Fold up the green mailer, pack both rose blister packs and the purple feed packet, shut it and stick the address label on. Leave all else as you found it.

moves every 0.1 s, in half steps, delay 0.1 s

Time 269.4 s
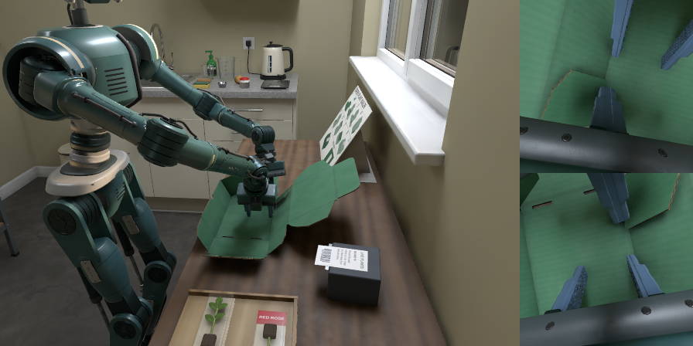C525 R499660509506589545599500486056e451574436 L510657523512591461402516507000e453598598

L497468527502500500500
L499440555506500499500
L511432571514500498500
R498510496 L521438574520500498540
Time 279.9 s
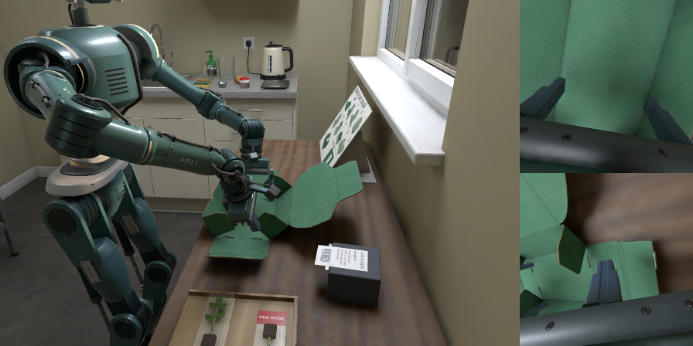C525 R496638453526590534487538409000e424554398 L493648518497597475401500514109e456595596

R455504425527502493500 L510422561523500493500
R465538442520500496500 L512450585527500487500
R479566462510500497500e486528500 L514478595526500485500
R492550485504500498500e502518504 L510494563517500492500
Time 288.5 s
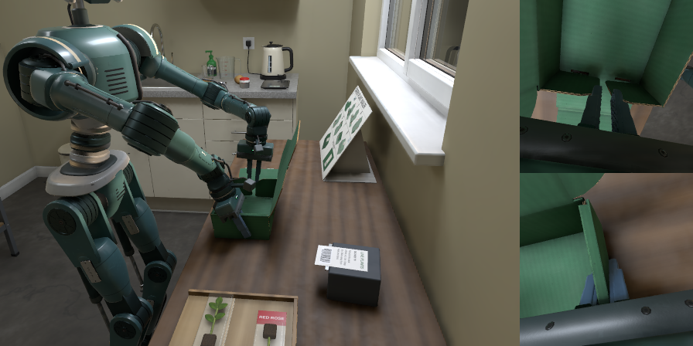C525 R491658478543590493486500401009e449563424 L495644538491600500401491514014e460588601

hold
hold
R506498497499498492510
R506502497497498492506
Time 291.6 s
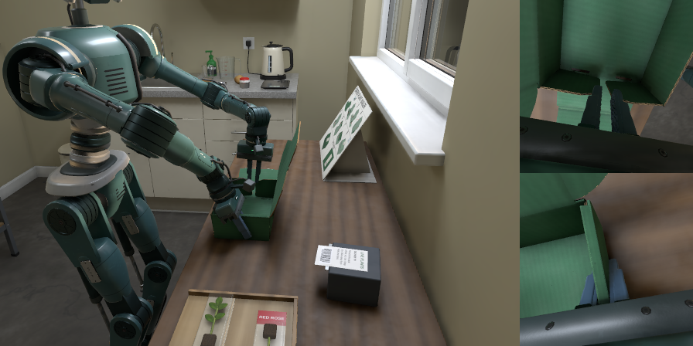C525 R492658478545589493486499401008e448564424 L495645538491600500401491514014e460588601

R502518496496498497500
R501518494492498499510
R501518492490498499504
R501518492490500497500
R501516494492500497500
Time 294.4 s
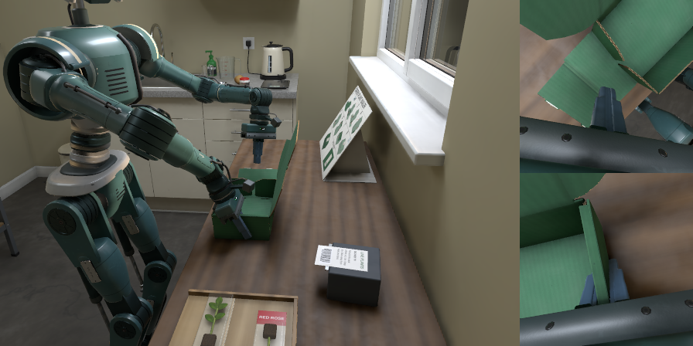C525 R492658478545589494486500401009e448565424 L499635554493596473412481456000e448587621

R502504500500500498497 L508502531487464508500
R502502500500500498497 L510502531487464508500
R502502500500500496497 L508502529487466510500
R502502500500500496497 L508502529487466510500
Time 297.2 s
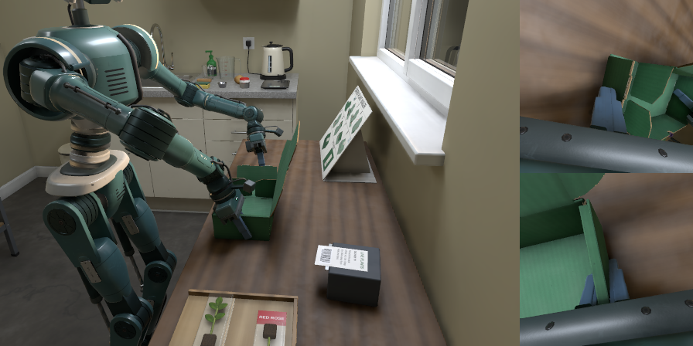C525 R492659478545589494486500401009e447565423 L504651563516579441489443419000e430595629

L497542488
R502502502 L499524492
L499500492500502502500
R502502504502498496500 L497482488500504504500
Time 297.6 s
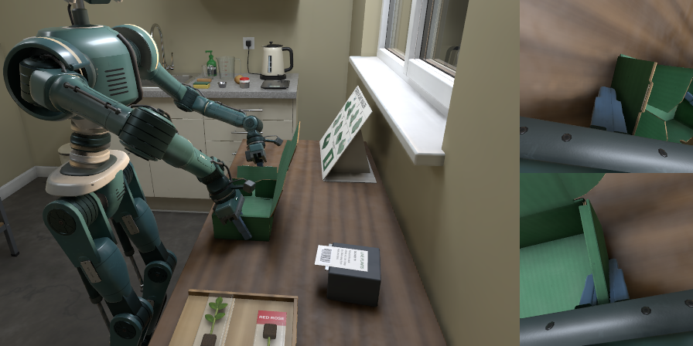C525 R492659478545589493486500401009e447565423 L504658562516580442489443419000e430597627

L498468484501504506500
R502502504502498496497 L498462482499504508514
L497460478499506508500
L497462472499508510526
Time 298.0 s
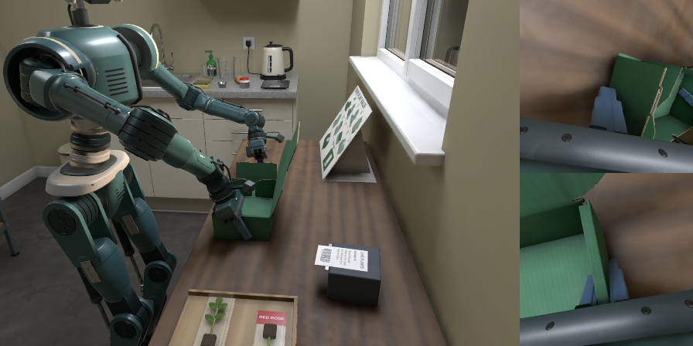C525 R492659478545589494486500401009e447565423 L504652560512581442489443418002e432596627

L496466466501510512500
L495472460501508512519
L494480452501508512500
L493486444501508512507
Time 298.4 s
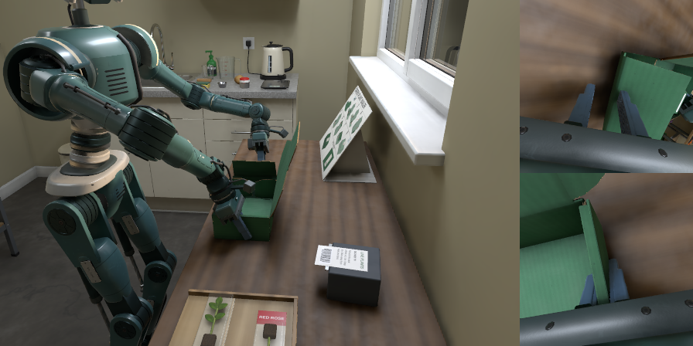C525 R492659478545589494486500401009e447565423 L503644554502582442489443419037e438594624

L492488436509506509500
L492490434517504504508e541494459
L495496446526502501500
L496506464534502498500
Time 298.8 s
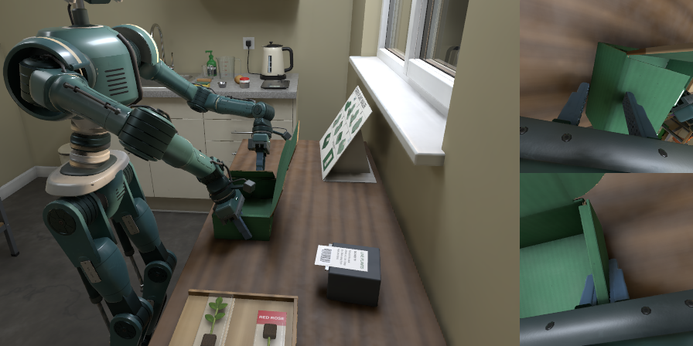C525 R492658478545589494487500401009e447565423 L501642541494585448489448416052e446595616

L497514474536502496500
L497518478535500494500
L498522484537500493500
L499528492537500493500
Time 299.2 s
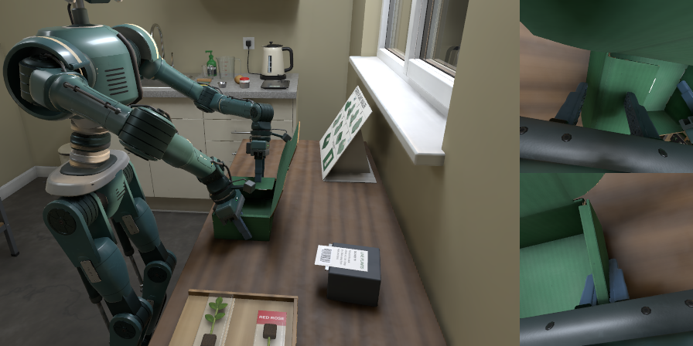C525 R492659478545589494487500401009e447565423 L500644534496597474487474404052e455593604

R500502502500500496500 L500534500533498486500
L500540504525498477496
L501540508515498472500
R500502502500500496497 L501538508505500473494
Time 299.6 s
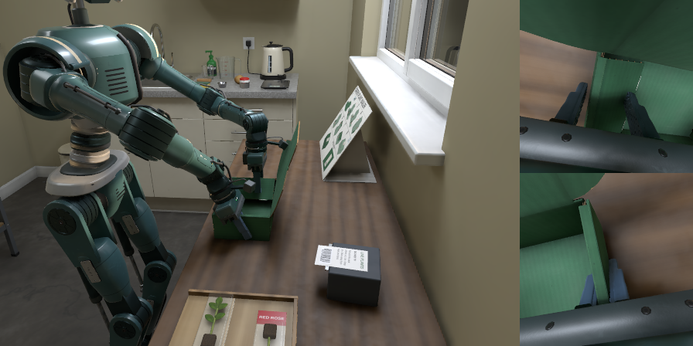C525 R492659478545589494487500401009e447565423 L500652533509600496486497401048e455595600

L500532504499500474500
R500502502500500498497 L500524498497500476496
R500502502500500498497 L500512500498500480500
R502502502500500496497 L500502504498500482490
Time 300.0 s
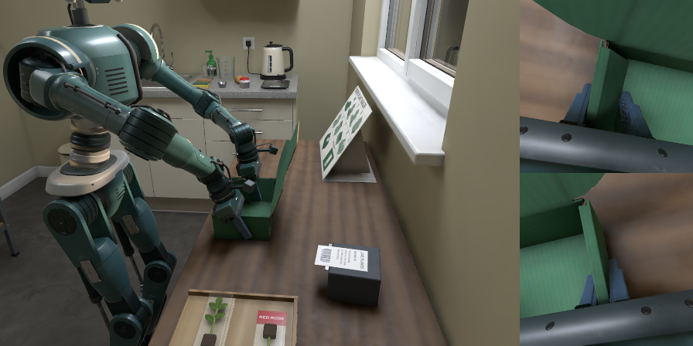C525 R492659478545589494487500401009e447565423 L500657534526597496486499401039e452597602

L501498510498500480490
R502502502500500496497 L499496510495502478490
R502502500500500498497 L501496512498500484490
R502504500500502498497 L501500510501500490490
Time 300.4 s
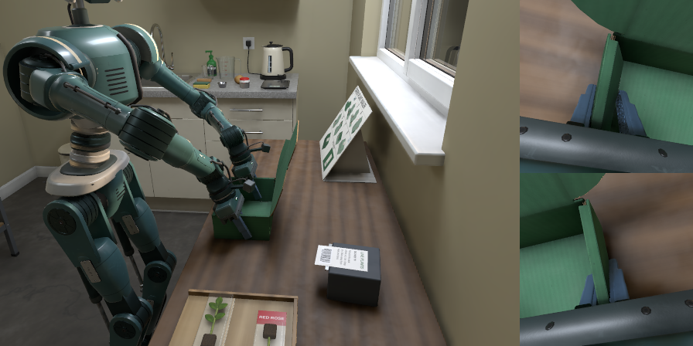C525 R492658478545589494487500401009e447565423 L500657536540591493486499401027e448598607

L503500508503500492490
L503500506503500492490
L502500504502502496491
R502502500 L500502502502502498493
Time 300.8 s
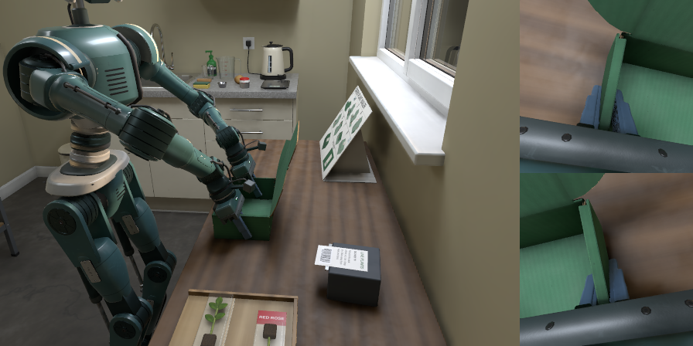C525 R492659478545589494487500401009e447565423 L501657538546589494487499401011e446599610

L500502498502502500495
L498502498500502500495
hold
R502502500500500496497
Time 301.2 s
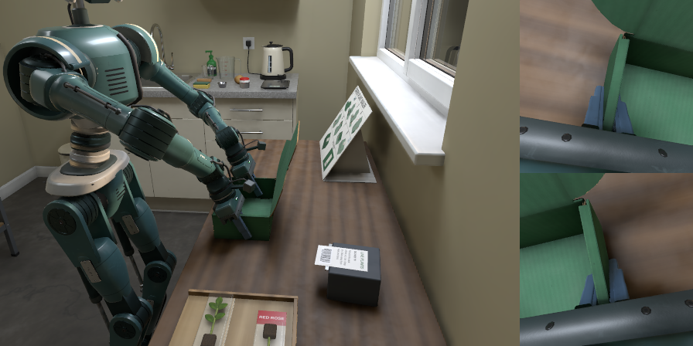C525 R492659478545589494486500401009e447565423 L501657538546588494487500401009e446599609

R502502500500500496497
R502502500500500496497
R502502500500500498497
R502502500500500498497 L500506500502502500500
R502502500500500496497 L500508504
L500512504504502500500e504496500
L501514506
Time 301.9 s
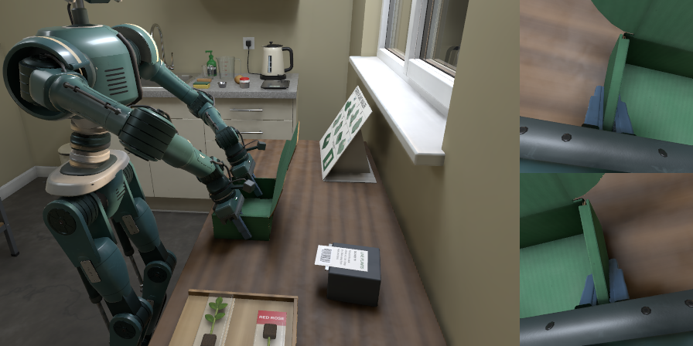C525 R492659478545589494486500401009e447565423 L501657538546588495487501401009e446598609

L501514506506502499500
L501514508510502499510
L501516510512500499504
L501516510512500499500
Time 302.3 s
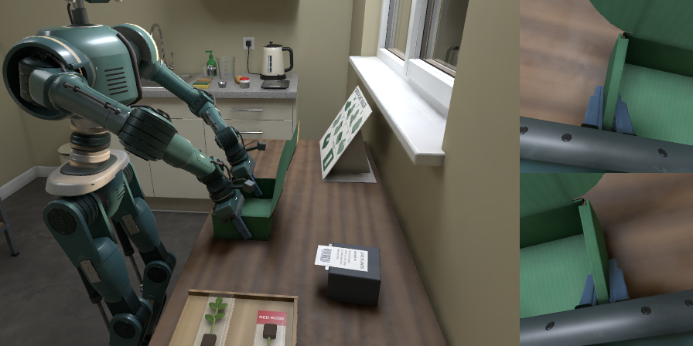C525 R492659478545589494487500401009e447565423 L500658539546589498486504401018e447599609

L502508504
L503508506504500498500
hold
hold
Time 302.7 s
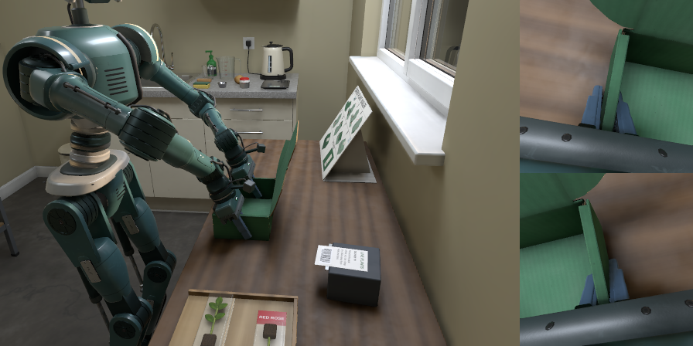C525 R492659478545589494487500401009e447565424 L500658539547588498486506401013e447599608

L503514506
L503520506
hold
hold
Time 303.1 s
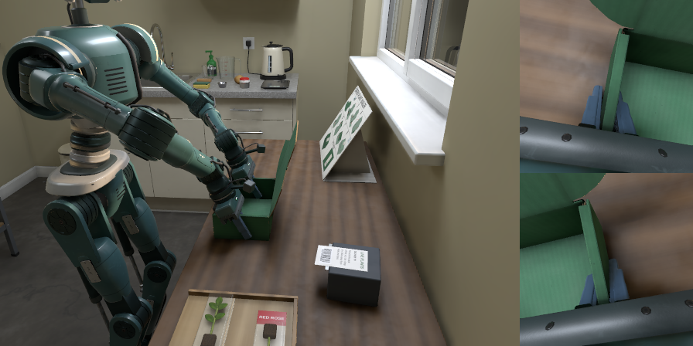C525 R492659478545589494487500401009e447565424 L500659538547588498485506401013e447599608

hold
R502506498494500497510 L503518506
R500508496490500497504
R500512496490500497500
